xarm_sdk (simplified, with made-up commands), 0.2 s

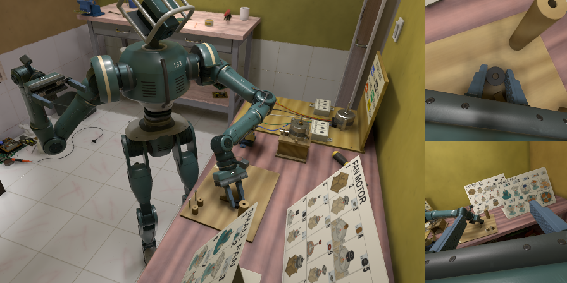R 282 -352 380, 85 53 -7, 53 -85 -2, 110. L 588 92 29, 57 4 -82, 8 -100 1, 31. Base. Camera 1212 -329 804, -73 37 -57, 44 90 3
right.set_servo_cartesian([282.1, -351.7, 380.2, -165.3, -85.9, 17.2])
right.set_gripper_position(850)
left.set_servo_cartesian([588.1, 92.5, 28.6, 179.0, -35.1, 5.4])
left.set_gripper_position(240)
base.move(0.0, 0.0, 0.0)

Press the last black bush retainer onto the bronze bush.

right.set_servo_cartesian([282.2, -351.9, 380.1, -165.4, -85.9, 17.3])
left.set_servo_cartesian([588.1, 92.5, 29.1, 179.0, -35.1, 5.4])
left.set_gripper_position(171)
